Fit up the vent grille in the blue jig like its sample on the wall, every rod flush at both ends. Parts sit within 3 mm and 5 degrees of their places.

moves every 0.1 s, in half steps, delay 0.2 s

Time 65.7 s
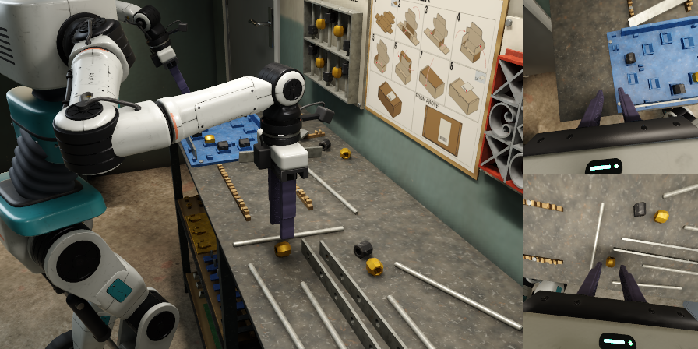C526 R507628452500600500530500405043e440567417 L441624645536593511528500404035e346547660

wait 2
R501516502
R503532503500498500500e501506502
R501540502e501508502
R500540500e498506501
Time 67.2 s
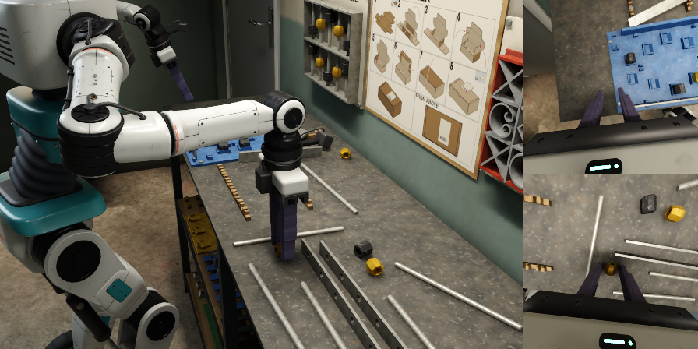C526 R507639452500600500531500405043e441568417 L441624645536593511528500404035e346546660

R500500500500500500472
hold
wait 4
R500476500
R500448503e503498500
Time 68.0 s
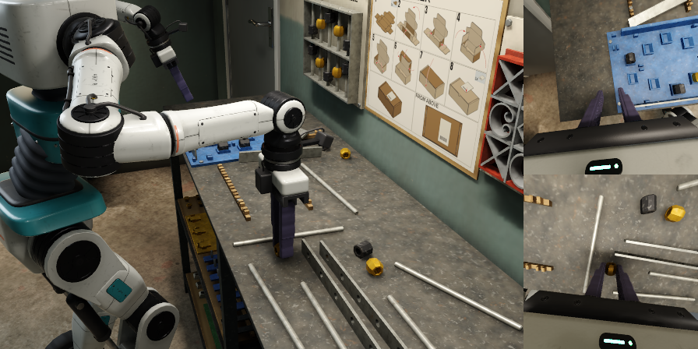C526 R507639452500600500531500405026e441568417 L441624645536593511528500404035e346546660

R498424513e508498501
R498416525e518480500
R492438559e533468501
R487470590
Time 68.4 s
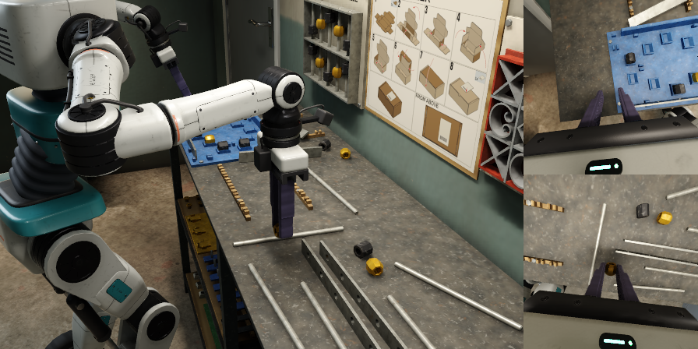C526 R507625455501600500531500405026e442566417 L441624645536593511528500404035e346547660

R486488607500502500500
R486494610
R484496608
R486496607
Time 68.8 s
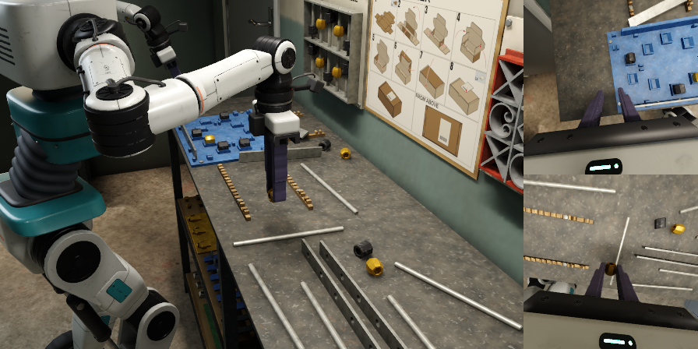C526 R504620477501600499530499405026e455561420 L441624645536593511528500404035e346547660

R486496607
R484496608
R484496608
R486496607
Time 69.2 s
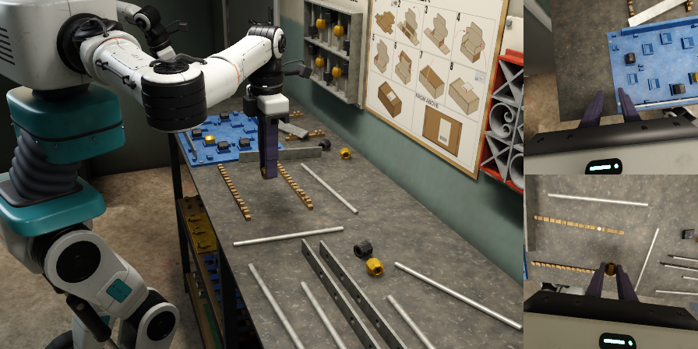C526 R501619500500600499530499405026e474555430 L441624645536593511528500404035e346547660

R487498608
R487498608e571468592
R484500608e563466602
R486500607e553470605
